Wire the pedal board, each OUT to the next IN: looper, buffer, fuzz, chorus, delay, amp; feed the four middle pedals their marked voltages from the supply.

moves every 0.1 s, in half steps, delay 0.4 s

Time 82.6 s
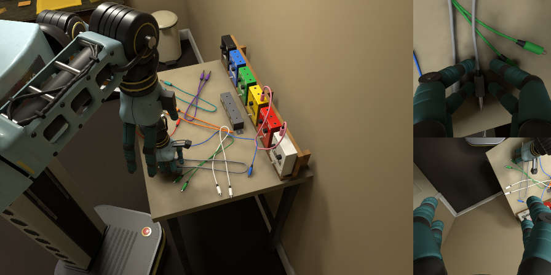C551 R471611339500600500522500597112t519434631i519566631m481566631r481434631e427570278 L463717392520598498490500401017t519517631i519483631m481483631r481516631e414663458

L504456517502500520500
L504456515503500527500
L505460511501500524500
L501472506502500518500
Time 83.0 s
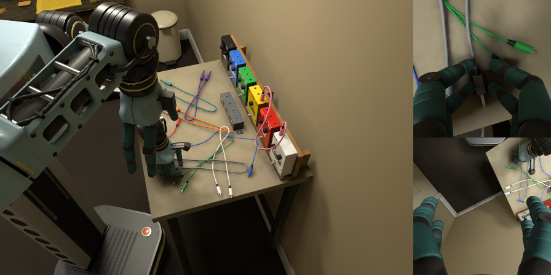C551 R471611339500600500522500597112t519434631i519566631m481566631r481434631e427570278 L463715391519598498490500401017t519517631i519483631m481483631r481516631e415663459

hold
hold
hold
hold
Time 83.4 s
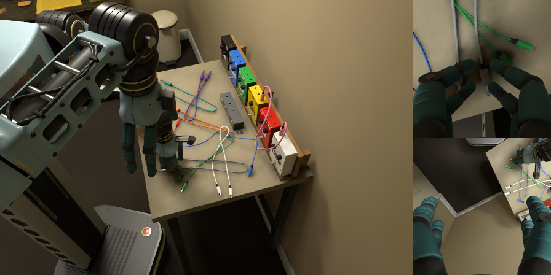C551 R471611339500600500522500597112t519434631i519566631m481566631r481434631e427570278 L464708393507600499490500401017t519517631i519483631m481483631r481516631e419663457

hold
hold
hold
L498500498
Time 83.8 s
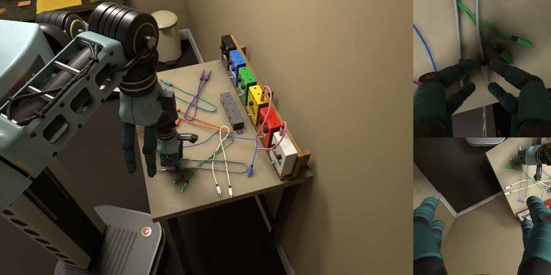C551 R471611339500600500522500597112t519434631i519566631m481566631r481434631e427570278 L464707393504600500490500401017t519517631i519483631m481483631r481516631e420663457

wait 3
L500508498500488498500
L502518498500478498500
L504530496498470498500
L504538496498468498500
L502542498498476498500
L500544500500484500500
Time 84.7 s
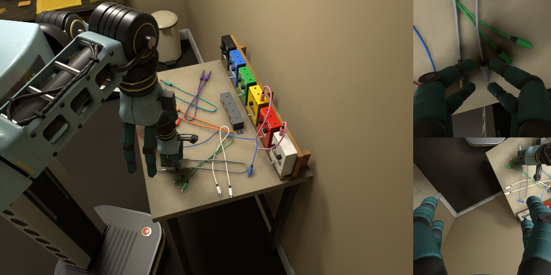C551 R471611339500600500522500597112t519434631i519566631m481566631r481434631e427570278 L464708393504600500493500400017t519517631i519483631m481483631r481516631e419663456

L500536500
L498528500e500502498
L498516500e504500502
hold
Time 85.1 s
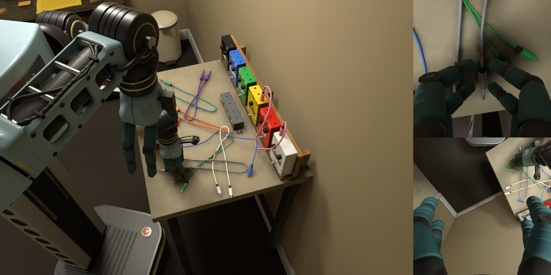C551 R471611339500600500522500597112t519434631i519566631m481566631r481434631e427570278 L465714393505600500508500400017t519517631i519483631m481483631r481516631e417665454

hold
Lt500495500i500505500m500505500r500495500
hold
Lt500495500i500505500
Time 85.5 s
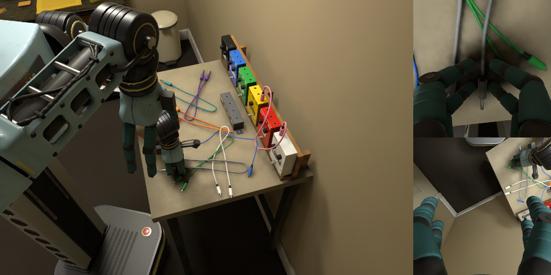C551 R471611339500600500522500597112t519434631i519566631m481566631r481434631e426570278 L465718393504600500510500401017t519517631i519483631m481483631r481516631e417665454

Lt500495500i500505500m500505500r500495500
Lt500495500i500505500m500500499r500500499
Lt500495500i500505500m500500499r500500499
Lt500495500i500505500m500500499
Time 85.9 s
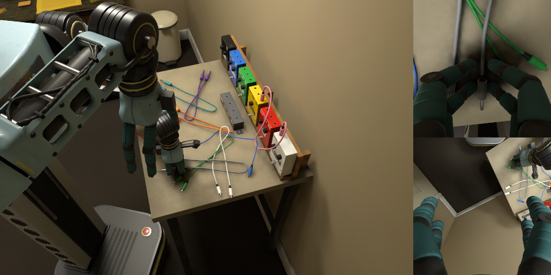C551 R470611339500600500522500597112t519434631i519566631m481566631r481434631e427570278 L465718393504600500510500401010t519513631i519487631m481486631r481514631e417665454

Lt500494500i500506500m500499500
Lt500494499i500507499r500501500
Lt500496498i500504498m500501500r500499500
Lt500492496i500511495m500508498r500492498
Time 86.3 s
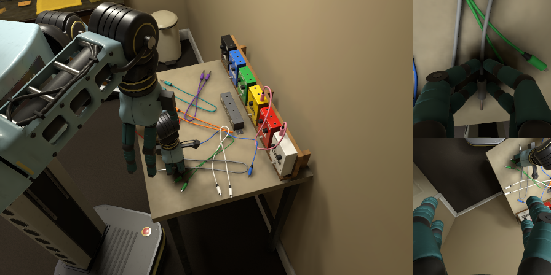C551 R470611339500600500522500597112t519434631i519566631m481566631r481434631e427570278 L465718393504600500510500401001t519508631i519491632m481486631r481514631e417665454

Lt500488494i500517492m500514495r500486495
Lt500486493i500520490m500516493r500484493
hold
hold
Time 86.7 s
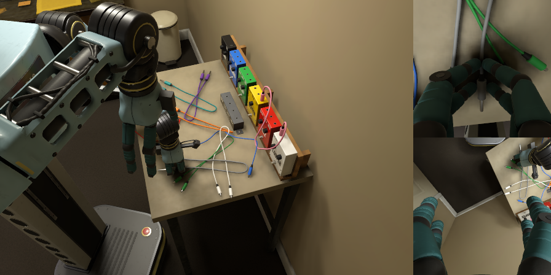C551 R470611339500600500522500597112t519434631i519566631m481566631r481434631e427570278 L465718393505600500510500401000t519508632i519491633m481485631r481514631e417665454

L498484500500506498500t500483491i500525487m500519491r500481491
L500464500501512494500t500482491i500526486m500520491r500480490
L504434504501524490500m500521490
L511412511500532486500t500482490i500526485r500479490
L520396522500540482500
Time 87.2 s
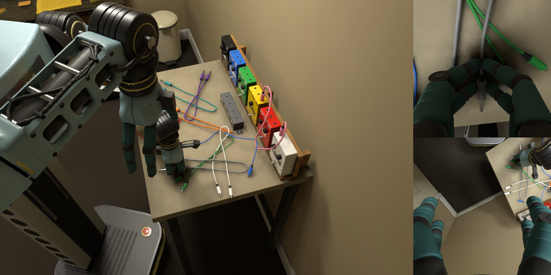C551 R470611339500600500522500597112t519434631i519566631m481566631r481434631e426570278 L465718393505600500510500400000t519507632i519491632m481488630r481512630e417665454

L530388536498544480500
L543388551497544475500e524438569
L553392562495542473500e515424582
L562402575493536469500
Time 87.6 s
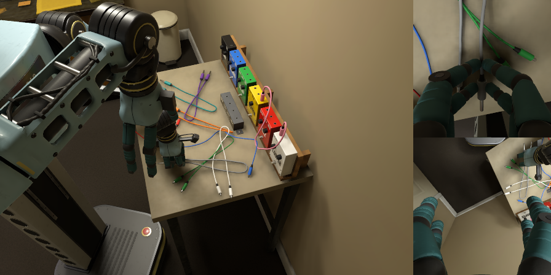C551 R470611339500600500522500597112t519434631i519566631m481566631r481434631e426570278 L467706394512599499495499400000t519507632i519491632m481488630r481511630e419662458

L569410584492532467500
L575418589488526462500
L579424589487520458500e436418571
L579434587483512454500
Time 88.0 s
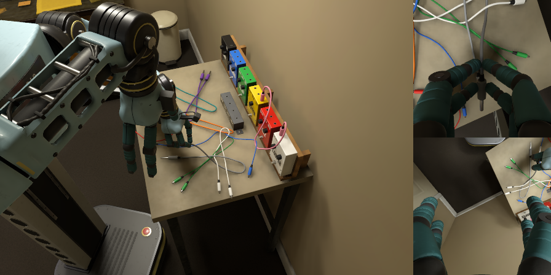C551 R471611339500600500522500597112t519434631i519566631m481566631r481434631e426570278 L475689403524597492472499404000t519507632i519491632m481488630r481511630e421652470

L579442587483504452500
L575452589483496452500
L573462589483490452500
L567470584485484452500
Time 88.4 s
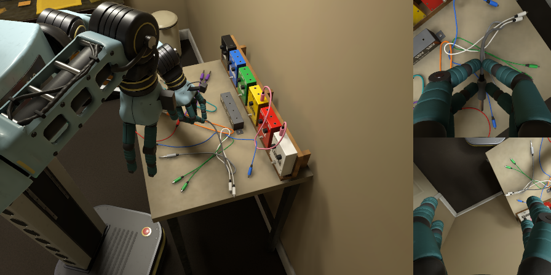C551 R471611339500600500522500597112t519434631i519566631m481566631r481434631e426570278 L488677417542589481460499408000t519507632i519491632m481488630r481511630e412638482

L564476578485482452500e443538471
L558480571485478452500e453538469
L557486565487478454500e464540466
L554490558487476454500
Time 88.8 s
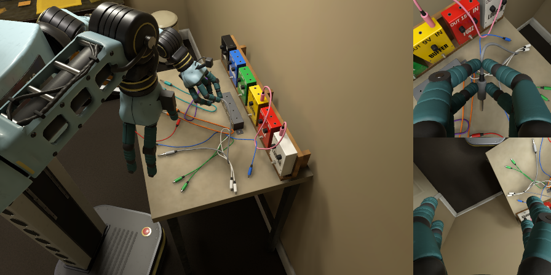C551 R471611339500600500522500597112t519434631i519566631m481566631r481434631e426570278 L500670430563573474462499407000t519507632i519491632m481488630r481511630e399642481

L554492554489476454500
L553496548489474454500
L551500544491474455500
L552502540493474455500
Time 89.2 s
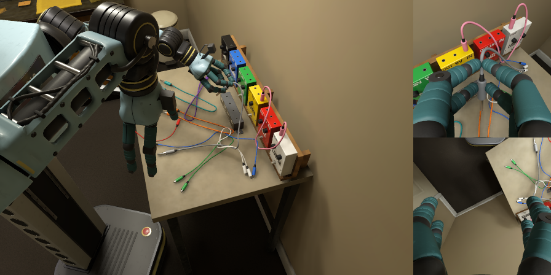C551 R471611339500600500522500597112t519434631i519566631m481566631r481434631e427570278 L510667441581553477472500404000t519507632i519491632m481488630r481511630e393648476

L553506534495474455500
L553508530495474455500
L554512524497474457500
L555516514499474458500
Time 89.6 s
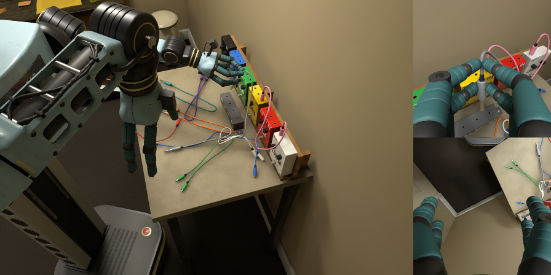C551 R471611339500600500522500597112t519434631i519566631m481566631r481434631e427570278 L519666450594531487486501401000t519507632i519491632m481488630r481511630e392657467

L550518506498476462500
L537514496499484474500
hold
hold
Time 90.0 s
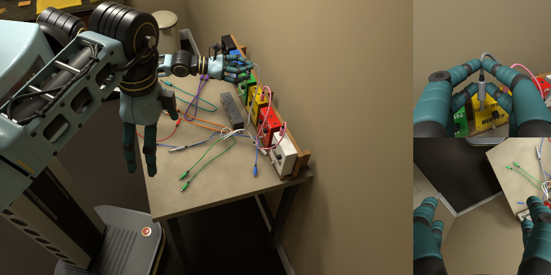C551 R471611339500600500522500597112t519434631i519566631m481566631r481434631e427570278 L528667456600507500500501400000t519507632i519491632m481488630r481511630e397667453

hold
L498500498500498498500
hold
hold
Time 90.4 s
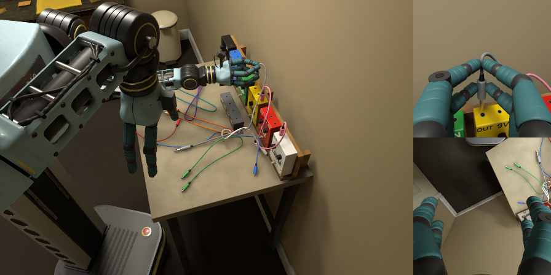C551 R471611339500600500522500597112t519434631i519566631m481566631r481434631e426570278 L533669456600496507507501400000t519507632i519492632m481488630r481511630e402671444

L498498498
hold
hold
L496504498t500480488i500529482m500524487r500476486
